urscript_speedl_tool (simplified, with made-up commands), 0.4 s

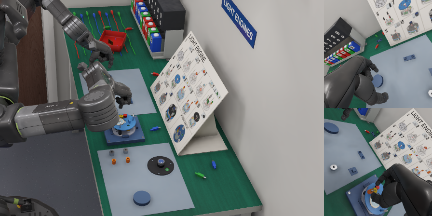R -78 1155 1505, 2 100 -1, 72 -1 69, 10, tips 15 29 124, 15 65 126, 6 43 72, -10 40 65, -22 39 59. L -155 1134 1731, 0 100 0, -82 0 -57, 40, tips 15 -9 124, 15 -84 125, 7 -44 75, -9 -40 66, -21 -39 59. Base. Camera 1246, 5 60 79, 100 -8 0

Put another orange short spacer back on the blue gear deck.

right: speedl(in_tool([-0.104, -0.088, -0.041, 0.02, 0.01, 0.61]), a=5)
right: rq_move(227)
right: set_thumb([0.000, 0.000, 0.000])
right: set_index([0.000, 0.000, 0.000])
right: set_middle([0.000, 0.000, 0.003])
right: set_ring([0.000, 0.000, 0.003])
right: set_little([0.000, 0.000, 0.000])
left: speedl(in_tool([0.000, 0.000, 0.000, 0.00, 0.00, 0.00]), a=5)
left: rq_move(151)
left: set_thumb([0.000, 0.000, 0.000])
left: set_index([0.000, 0.000, 0.000])
left: set_middle([0.000, 0.000, 0.000])
left: set_ring([0.000, 0.000, 0.000])
left: set_little([0.000, 0.000, 0.000])
set_base([0.000, 0.000, 0.000])
